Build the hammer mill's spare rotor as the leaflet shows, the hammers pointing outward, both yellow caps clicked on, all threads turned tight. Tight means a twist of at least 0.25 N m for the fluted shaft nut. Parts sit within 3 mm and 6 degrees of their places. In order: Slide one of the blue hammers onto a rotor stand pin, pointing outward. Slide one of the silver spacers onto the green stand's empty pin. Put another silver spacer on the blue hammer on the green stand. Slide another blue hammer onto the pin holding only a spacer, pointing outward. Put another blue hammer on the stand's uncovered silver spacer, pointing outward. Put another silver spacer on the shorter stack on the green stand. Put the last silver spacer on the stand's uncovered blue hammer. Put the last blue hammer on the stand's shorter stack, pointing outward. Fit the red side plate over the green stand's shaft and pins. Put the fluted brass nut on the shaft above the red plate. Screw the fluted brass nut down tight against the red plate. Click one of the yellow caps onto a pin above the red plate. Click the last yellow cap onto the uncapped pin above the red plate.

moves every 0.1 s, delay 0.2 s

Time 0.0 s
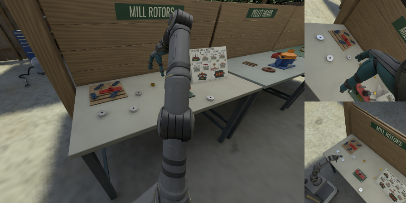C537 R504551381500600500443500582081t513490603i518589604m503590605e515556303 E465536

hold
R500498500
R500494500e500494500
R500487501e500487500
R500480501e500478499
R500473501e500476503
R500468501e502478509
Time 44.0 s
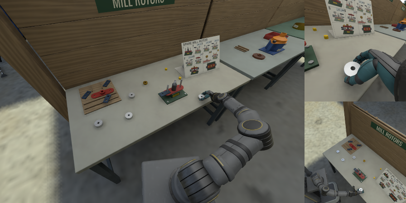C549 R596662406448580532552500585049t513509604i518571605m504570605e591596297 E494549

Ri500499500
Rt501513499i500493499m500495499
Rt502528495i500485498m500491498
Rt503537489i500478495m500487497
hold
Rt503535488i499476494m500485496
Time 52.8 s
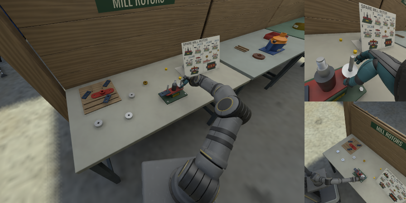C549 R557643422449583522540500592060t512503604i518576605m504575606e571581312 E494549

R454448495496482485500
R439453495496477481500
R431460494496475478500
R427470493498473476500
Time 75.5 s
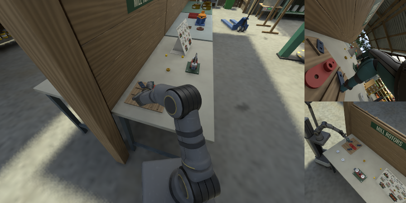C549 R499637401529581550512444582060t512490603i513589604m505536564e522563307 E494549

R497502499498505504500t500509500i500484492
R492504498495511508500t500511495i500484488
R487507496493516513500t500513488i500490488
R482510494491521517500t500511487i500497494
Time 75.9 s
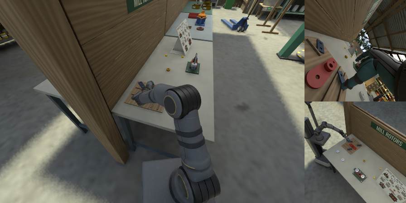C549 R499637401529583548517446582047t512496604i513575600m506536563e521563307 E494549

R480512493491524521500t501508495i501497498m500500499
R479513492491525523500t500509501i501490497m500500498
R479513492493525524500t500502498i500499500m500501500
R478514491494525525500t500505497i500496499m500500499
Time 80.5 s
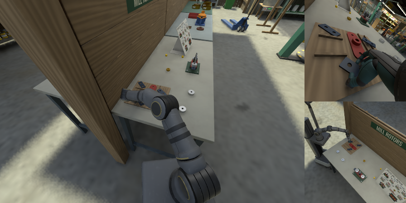C549 R477664397486596526587500549019t514516590i514560591m506536559e512586320 E494549

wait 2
R501497500m500500498
R501494500
R502488499500499500500
R505483498500497500500m500501498
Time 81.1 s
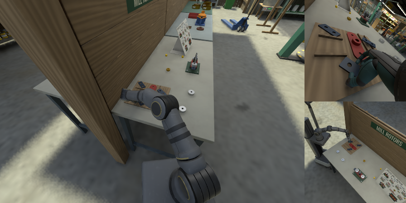C549 R477664397486596526587500549019t514517591i514560591m506537555e512586320 E494549

R511481496500491500500t500502499m500501499
R519482493500485500500t499501499i500496499m500501500
R528488489500477500500m500500502
R535493485499472500500t500502499
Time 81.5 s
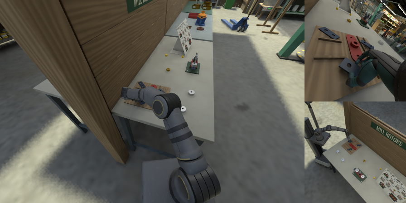C549 R478659396485596525586500552019t514517591i514560592m506537553e514581318 E494549

R540497483499468500500i501495498m500500501
R541499482498467500500t500503499i501494498
R538501482499468500500m500500499
R532502484499473500500m500500498
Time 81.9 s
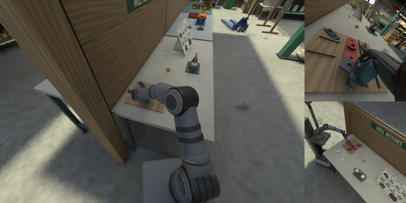C549 R488656392478596520566500575019t514517591i514560592m506537555e525568313 E494549

R523504488499480501500e519489490
R515506492499487500500e514496497
R508507497499493500500e508500502
R503507499
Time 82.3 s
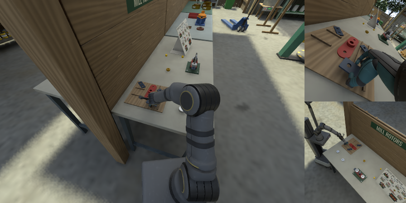C549 R499657387473596511538500593019t514517591i514560592m506537553e534560306 E494549

R501504500
hold
R501501500
hold
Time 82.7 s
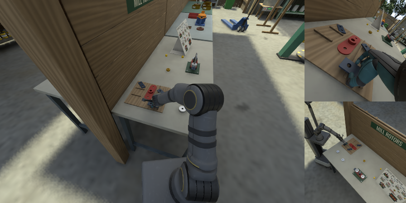C549 R501660385473596508532501595019t514517591i514560592m506537553e536561307 E494549

hold
R500499500
hold
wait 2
Ri501496499
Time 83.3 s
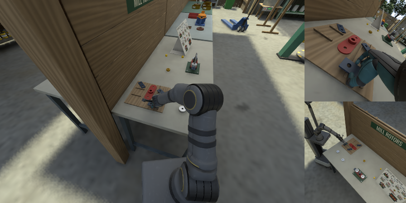C549 R501660385473596508532501595019t514517591i514560592m506537553e536561307 E494549

Rt500501500i500499500
Rt500499500i500501500
Rt500498500i500501500
Rt500497500i500504500m500500501
Rt498494500i499508500m500499505
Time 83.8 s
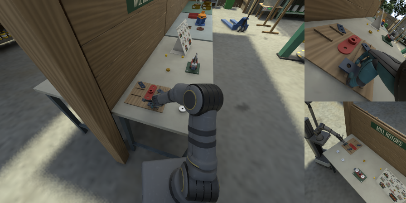C549 R501660385473596508532501595019t514517591i514560592m506537553e536561307 E494549

Ri499507499m500500505
Rm500500505
Rt500499499m500500505
hold
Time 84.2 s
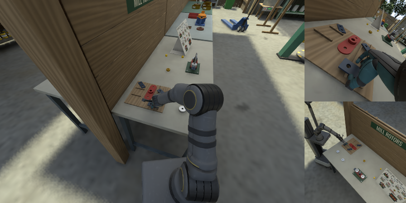C549 R501660385473596508532501595027t513512591i513566592m506537557e536561307 E494549

Rm500500503
hold
hold
R501497500
R501492500
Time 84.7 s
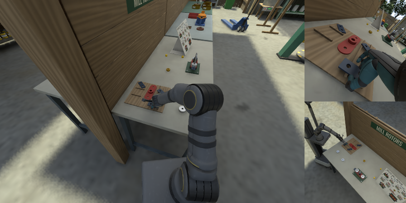C549 R501660385473596508532501595029t513511590i513568591m506537562e536561307 E494549

R502482500499500496500
R504473500498499492500
R505467499496499486500
R507467498494498483500
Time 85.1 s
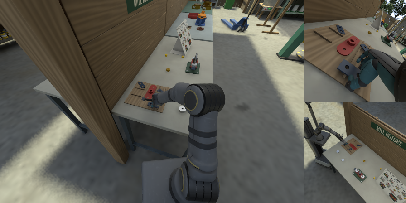C549 R501657385475596508532501595029t513511590i513568591m506537562e536560306 E494549

R506475497494498484500
R505486498495499487500
hold
R502501500499500496500
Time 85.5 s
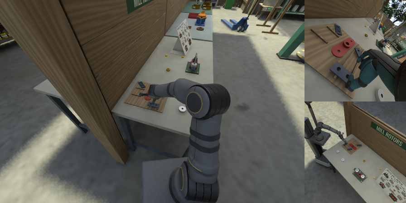C549 R504647385492600502531501595029t513511590i513568591m506537562e536557302 E494549

R501502500
hold
hold
hold
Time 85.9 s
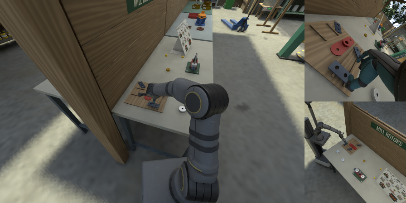C549 R505647384497600501530500595029t513511590i513568591m506537562e535557302 E494549

hold
Rt501499503i500502504m499500504
Rt503493510i501509511m499501518
Rt500486513i502517513m498518536
Rt498482510i503515509m498546538
Rt499486504i504511502m499546525
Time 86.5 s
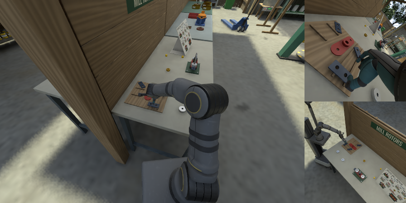C549 R505647384497600501530500595032t514509594i513571596m505536567e535557302 E494549

Rt500492500m500534508
Rt500496499m500518500
Ri501501500m500509500
Rt499503501i501498501m500499500
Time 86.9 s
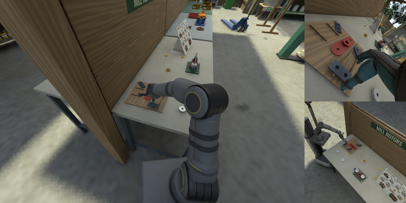C549 R505647384497600501530500595080t513491604i517588604m503581606e535557302 E494549

R500502501t500511501i500489501m500490500
R500504501t500516501i500486501m500488500
R500509500499500499500i500488500m500488500
R500513500499501499500t500510500i500490500m500488500
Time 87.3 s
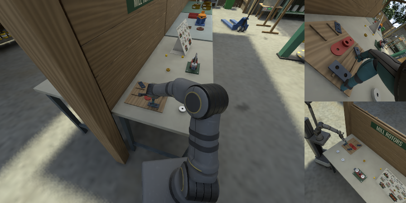C549 R505647384497600501530500595079t513493604i518586605m503584605e535557303 E494549

R499518500499501498500t500504500i500496500m500497500
R499519500i500499500m500499500
R500520500t500503500i500497500m500497500
R500520500t501513499i500492500m500494499
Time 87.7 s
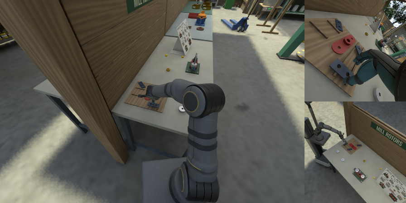C549 R504651384498600500531501595051t513508605i518571606m503571605e534559305 E494549

R500518500t500499500i500499500m500499500
R501513500t500499500i500499500m500499500
R500507500t499496500
R501503500500501500500
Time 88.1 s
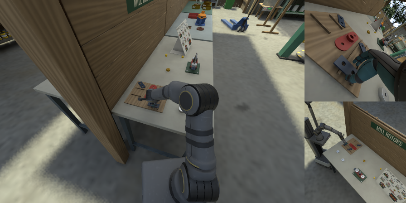C549 R504658384499600500531501595040t513514604i518567606m503568605e533561308 E494549

R501501500
R501500500
hold
hold
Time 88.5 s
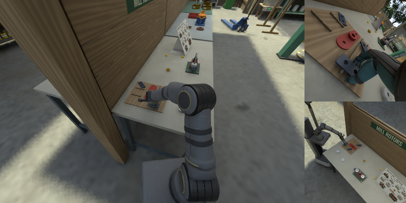C549 R504660384499600500532501595045t512511604i518568606m503568605e532562309 E494549

Rt500504500i500496500m500496500
Rt500505500i500495500m500495500
Rt500505500i500495500m500495500
Rt500505500i500494500m500495500
Rt500504500i500494500m500495500
Rt500501500i500494500m500495500
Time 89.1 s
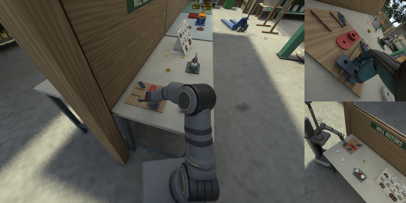C549 R504660384499600500532501595037t512514605i518564606m503564605e532562309 E494549

Rt500502500i500498500m500499500
Rt501515497i500491498m500496499
Rt503528492i499484495m500493497
Rt504533488i499480493m500490496
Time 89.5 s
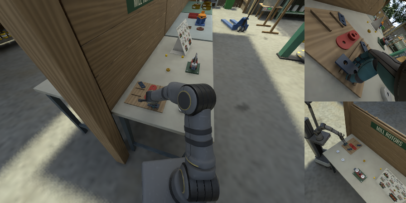C549 R504660384499600500532501595033t512515605i518560606m503560606e532562309 E494549

hold
Rt503533488i500478492m501489496
Rt503532488
hold
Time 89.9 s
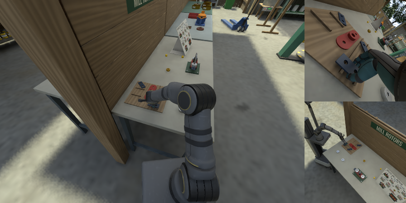C549 R504660384499600500532501595029t513518604i517559606m503560605e532562309 E494549

hold
R500496500
R501492500
R503483501502499499500
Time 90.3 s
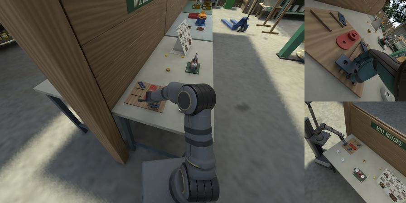C549 R504660384499600500532501595029t513518604i519559605m504560605e532562309 E494549

R506475501504499498500
R514465503510498497500
R522457505517498495500
R534451507525497492500e504477464
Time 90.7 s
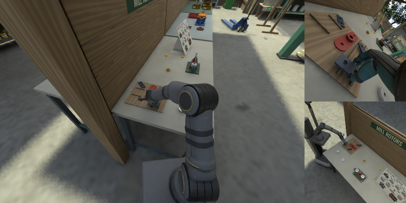C549 R505656385500600501531498595029t512518605i519559605m504560605e533560306 E494549

R540447507530496491500
R542449508532496491500
R538453507530495492500
R529465506523496494500
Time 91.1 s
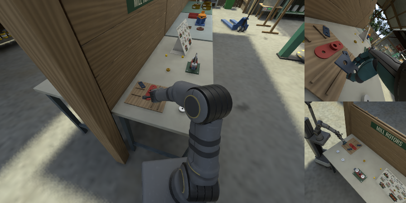C549 R515640388508596526527472592029t512518605i519559605m504560605e534553295 E494549

R519476504516497496500
R510487502
hold
R502498501501500499500
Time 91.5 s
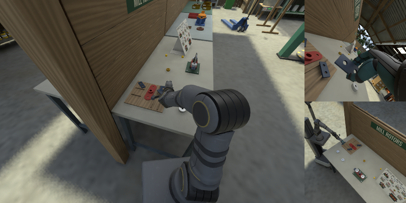C549 R526626390513583554520445581029t512518605i519559605m504560605e536549288 E494549

Rt505533487
hold
R500500500
B500496503
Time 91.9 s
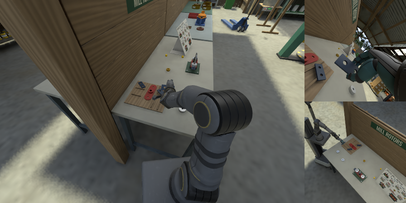C549 R527624391514581556519442579029t512518605i519559605m504560605e536549288 E494549

B499489508
B498480515
R503499500500500501500 B497471522
B497463528
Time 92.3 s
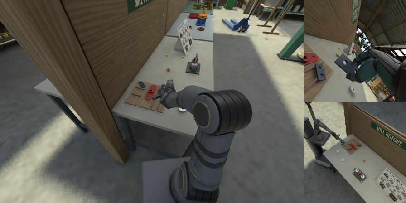C549 R527625391514581556519442579029t513518605i519559605m504560605e537549288 E494549

B497456533
B497450539
B496444544
B496438548
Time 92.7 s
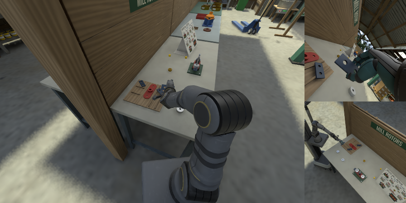C549 R527624391513581556519442579029t513518605i519559605m504560605e536549288 E494549

B496433551
B496429554
B496426556
B496425557
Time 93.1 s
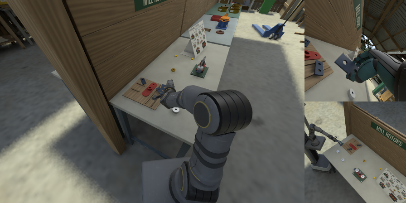C549 R527624391513581557519442579029t513518605i519559605m504560605e536549288 E494549

B496424558
B496424558
B496425558
B497427556
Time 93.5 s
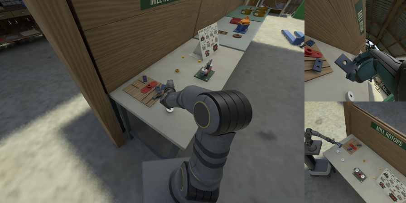C549 R527624391513581557519442579029t513518605i519559605m504560605e536549288 E494549

B497431553
B496435550
B496440546
B496445542
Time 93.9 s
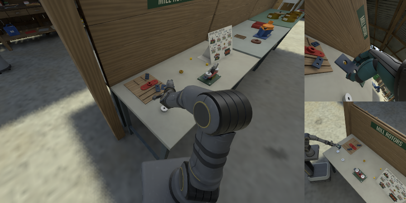C549 R527624391513581557519442579029t513518605i519559605m504560605e536549288 E494549

B497451537
B497459532
B498467526
B498475520
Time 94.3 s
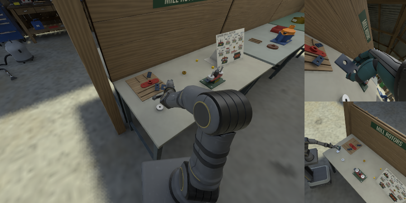C549 R527625391513581556519442579029t513518605i519559605m504560605e535549288 E494549

B498482513
B499491507
B501495503
B503491505
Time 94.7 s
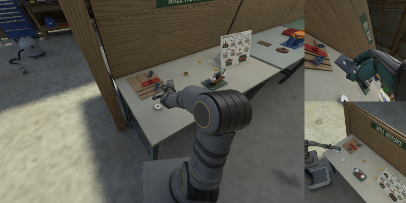C549 R527625391513581556519442579029t513518605i519559605m504560605e535549287 E494549

B506482510
B509472516
B513464520
R501500501 B516456525
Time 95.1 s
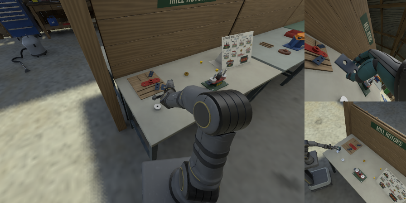C549 R527624391513581557519442579029t513518605i519559605m504560605e537549288 E494549

B518449529
B520443533
B522438535
B524435537
